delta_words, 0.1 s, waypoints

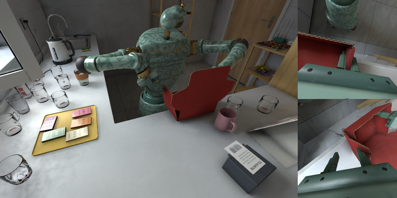R 45 449 633, 52 84 -13, 85 -51 11, 55. L 332 543 727, -12 94 32, 94 1 33, 9. Base. Camera 1369, 0 61 79, 100 1 0

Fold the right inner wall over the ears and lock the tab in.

R right 52 away 17 cw 1 open 1 L left 1 down 5 tipaway 0 close 8 B500500500
